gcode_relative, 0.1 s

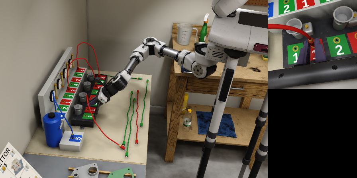R 794 262 89, 71 19 -68, 25 -97 0, 12. Base. Camera 166 1473 1087, 25 -80 -55, -94 -33 5

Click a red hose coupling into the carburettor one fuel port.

G91 G1 X0.3 Y0.1 Z-1.0 A0.0 B0.0 C0.0 S0.0
